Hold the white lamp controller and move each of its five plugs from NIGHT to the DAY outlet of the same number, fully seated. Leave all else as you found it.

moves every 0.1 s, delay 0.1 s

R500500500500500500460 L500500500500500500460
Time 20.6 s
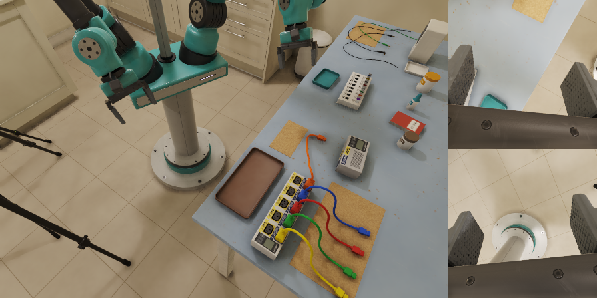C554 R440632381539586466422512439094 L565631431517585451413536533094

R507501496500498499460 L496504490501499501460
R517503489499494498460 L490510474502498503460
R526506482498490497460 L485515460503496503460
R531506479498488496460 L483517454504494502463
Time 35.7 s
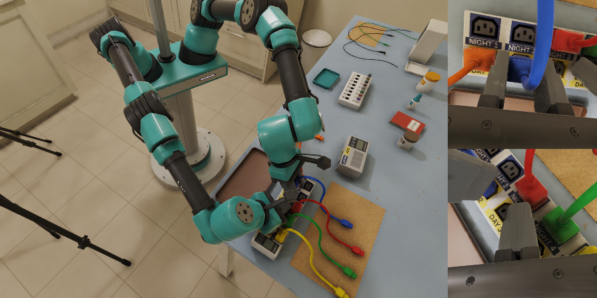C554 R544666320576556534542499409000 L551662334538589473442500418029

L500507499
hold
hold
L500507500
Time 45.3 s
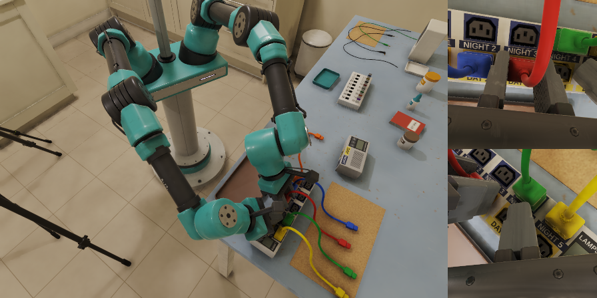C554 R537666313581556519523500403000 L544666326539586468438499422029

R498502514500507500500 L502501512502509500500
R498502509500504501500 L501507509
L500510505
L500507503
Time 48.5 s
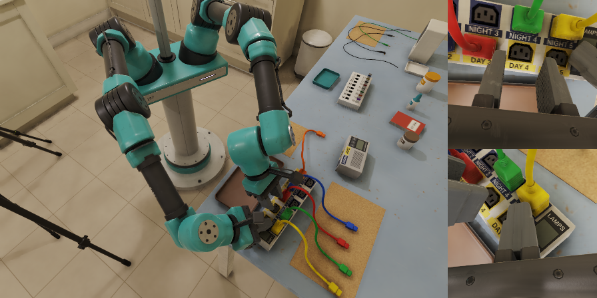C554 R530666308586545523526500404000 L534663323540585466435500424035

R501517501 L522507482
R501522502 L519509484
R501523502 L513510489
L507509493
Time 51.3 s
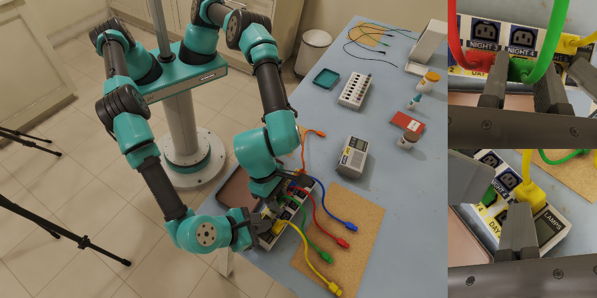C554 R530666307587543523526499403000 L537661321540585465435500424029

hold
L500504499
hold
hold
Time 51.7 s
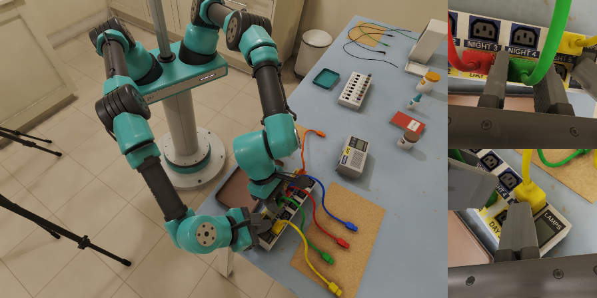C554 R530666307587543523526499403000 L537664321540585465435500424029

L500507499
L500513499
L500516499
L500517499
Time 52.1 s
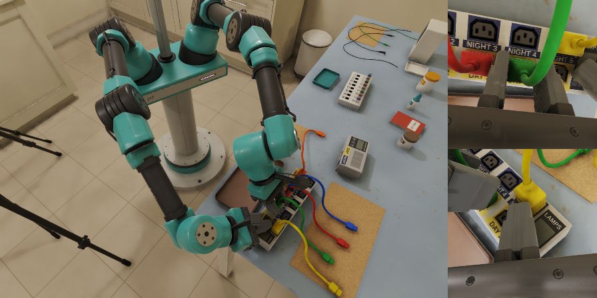C554 R530666307587543523526499403000 L537665321540585465435500424029

R502523504 L500520499
L500522499
hold
R502522504 L500517500
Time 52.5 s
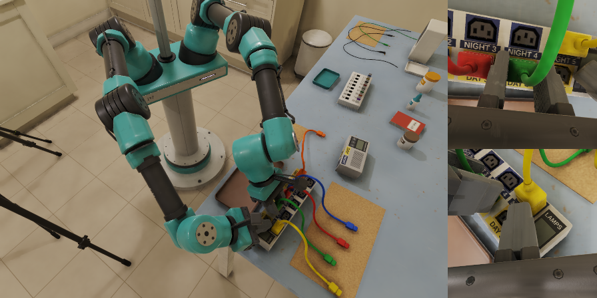C554 R530666308587543523526499403000 L537666321541584465435500424029

R502514504 L500508500
R502507503 L500500499
R502506503 L499498499
hold
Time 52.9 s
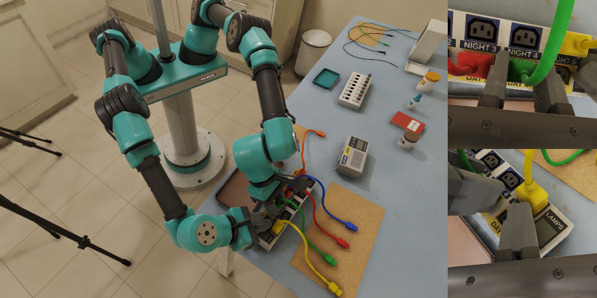C554 R530666308587544523526499403000 L538666321540584465435500424029

hold
hold
L500500500500500500500
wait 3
L500500500500500500510
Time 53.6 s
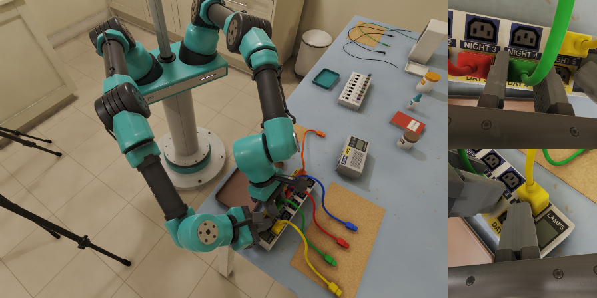C554 R530666308586545523526500403000 L538666321540585465435500424029

L500500500500500500506
hold
hold
R500503500501501499500 L497499502
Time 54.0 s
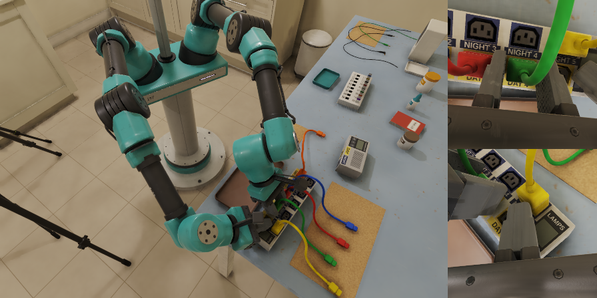C554 R530666308586545523526500403000 L537666321540585465435500424035

R497499497502503494500 L491495507499501499500
R495495492503505490500 L485491510498501498500
R495493483503506488500 L482490509497500496500
R499496478503506487500 L481493501496500494500
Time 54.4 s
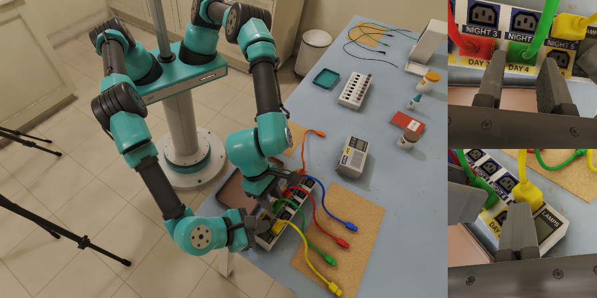C554 R529664306592534520521500402000 L533664324542583463434500425035

R505501478502506487500 L479497486495500493500
R508504484502505489500 L483501476494500493500
R505507491501504492500 L495503476494500493500
R502508497500502495500 L509502480495500494500
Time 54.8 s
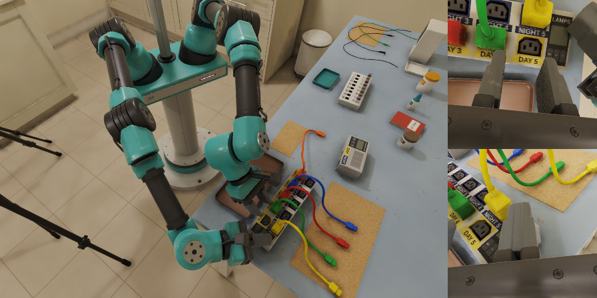C554 R530665298597518514514500401000 L525663318550575456434500425035

R501510499500501498500 L518499481497500497500
R501515501 L522499481
R501518502 L522504483
R501521502 L516509486
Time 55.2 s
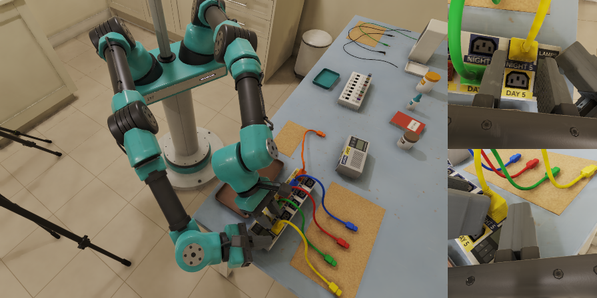C554 R530665297598513512513499401000 L533663309553572454434500425035

L511510491
L506507495
hold
L501503499
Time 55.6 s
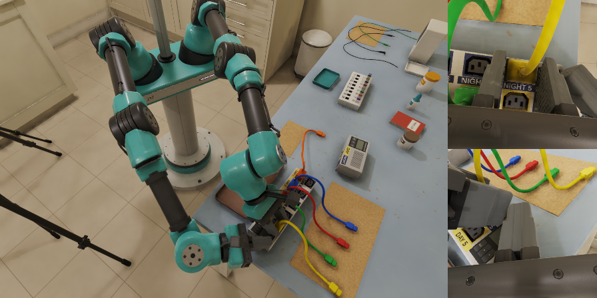C554 R530665297599511512512498401000 L537665306553572454434500425035

R501521503 L501503499
hold
hold
hold
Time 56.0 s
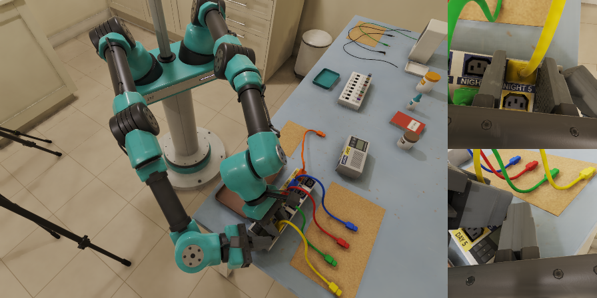C554 R530665297599511512512498401000 L537666306553571454434500425035

L501502499500500500465
hold
hold
hold
L500500500
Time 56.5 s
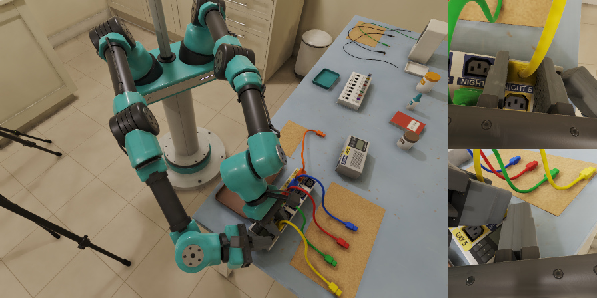C554 R530665297599511512512498401000 L537666306553571454435500424029

L500496499
R501521504 L500490499
L500484499
L498479502
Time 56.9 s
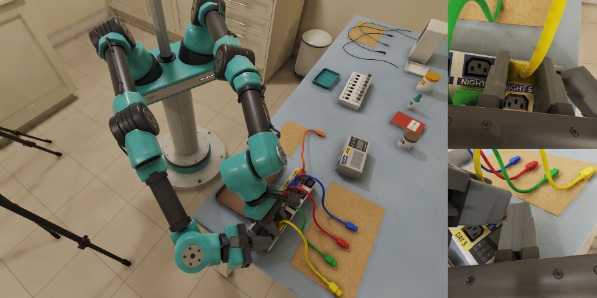C554 R530665296599511512512498401000 L537666306553572455434500425029

L491479507
L484485513
L484501514
R501521503 L489505510
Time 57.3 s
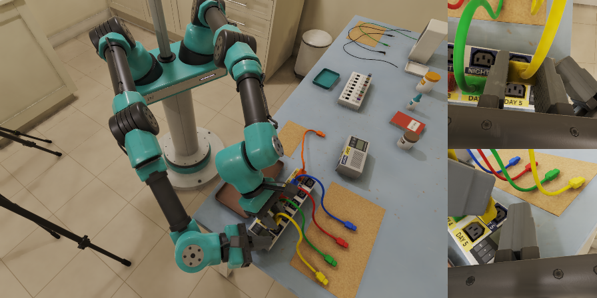C554 R530665297599511512512498401000 L533659309553571454434500425029

L494504504
L498502501
hold
hold
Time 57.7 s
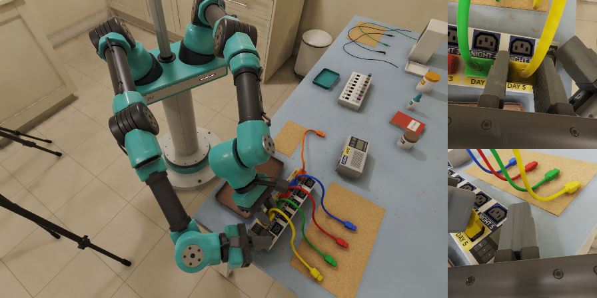C554 R530665297599511512512498401000 L530660312553571454434500425029

L500502499
L500504499
L500508499
L500510500
L500507500
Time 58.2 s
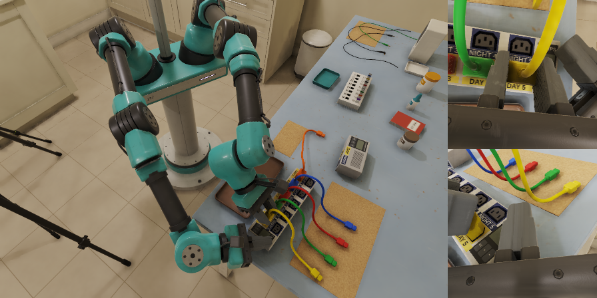C554 R530665297599511512512498401000 L530661312553571454434500425029

hold
L500502499
hold
L500503499
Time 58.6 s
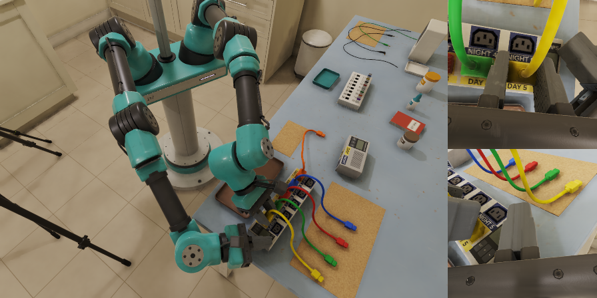C554 R530665297599511512512498401000 L530663312553571454434500424029

L500507499
L500512499500500500500
L500515499
L500517499
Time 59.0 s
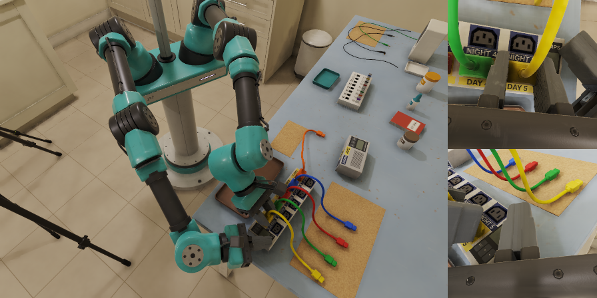C554 R530665297599511512512498401000 L530664312554571454435500424029

L500520499
L500521499
L500518499
R501520503 L500516499
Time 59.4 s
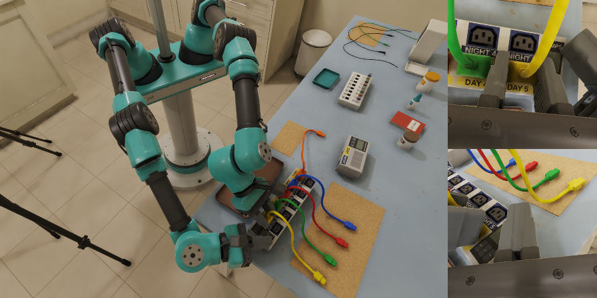C554 R530665297599511512512498401000 L530666312554570453435500424029

R501514503 L500508499
R501508502 L500500499
R501507502 L500498499
hold
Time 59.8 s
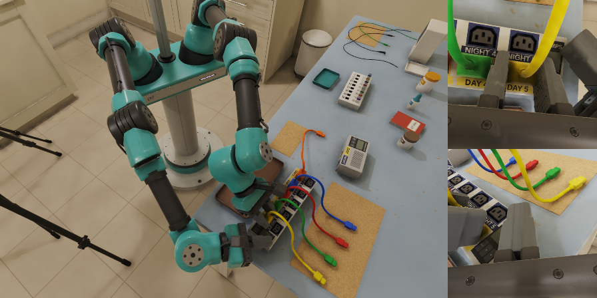C554 R530665297598512512512499401000 L530666312553571454435500424029

hold
hold
L500498499500500500510
L500498499500500500506
hold
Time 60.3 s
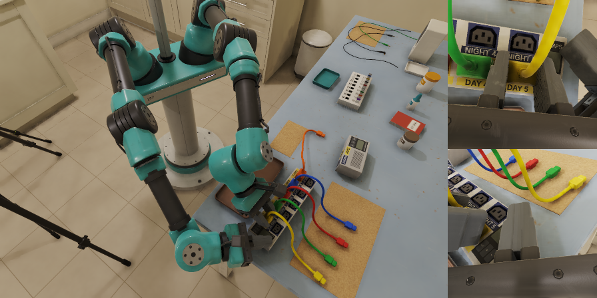C554 R530665297598513512512499401000 L530666312553571454435500424031

hold
R499503500500500504500 L497496503
R495496498500500508500 L490489509
R488486497499500511540 L484480514
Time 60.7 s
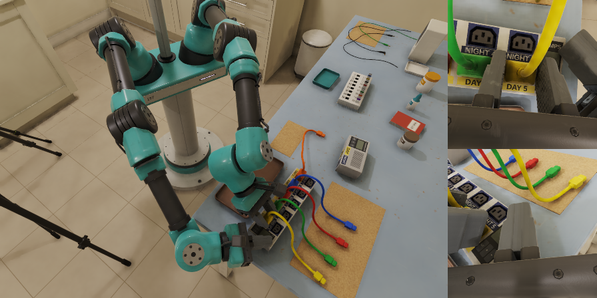C554 R530665297598515512512499401000 L530665312553571454435500424035

R480476497498501514540 L480474518
R472472499498502516540 L481468523500500500540
R466471503498502516540 L486463527500500500540
R463472507498502517540 L495459529500500500540
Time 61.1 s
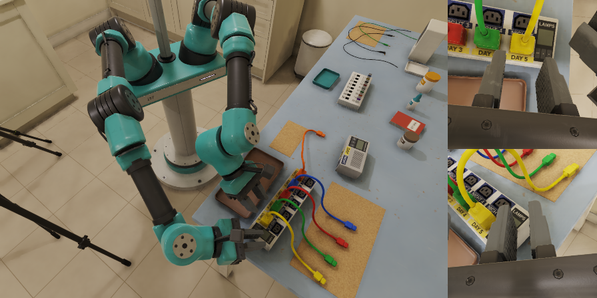C554 R522657296594534510511500401021 L522654320553571454434500425038

R463476509498502517540 L502458528500500500540
R467481509498502515540 L508463525501500500538
R473486508499502512540 L509469520
R483493506500501508537 L508481512
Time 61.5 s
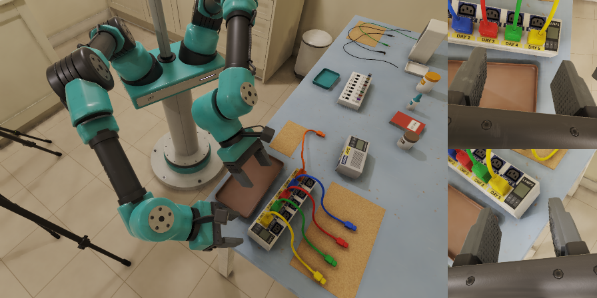C554 R506646300583555505507499400057 L522637332553571453434500425074

R493497503500500504500 L504491505500499501500
hold
hold
R500500500
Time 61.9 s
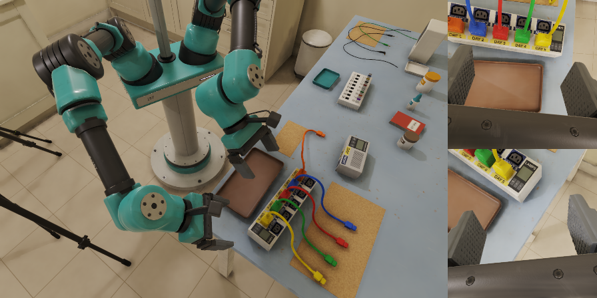C554 R502645301579561505506500400093 L524631335553571454435500424094

hold
hold
hold
hold
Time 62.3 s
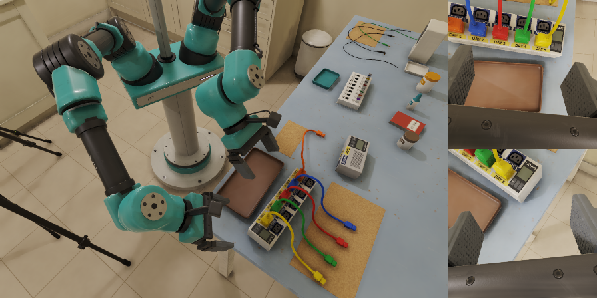C554 R502645301579561505506500400094 L524632335553571454435500424094

hold
hold
hold
hold
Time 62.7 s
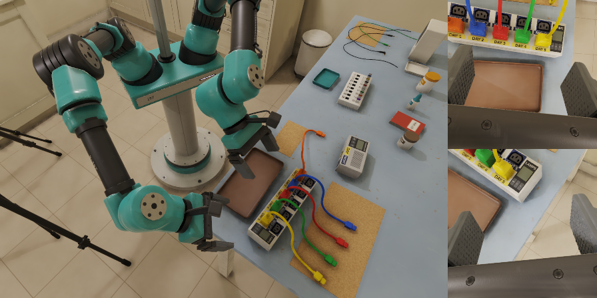C554 R502645301579561505506500400094 L524632335553571454435500424094

done
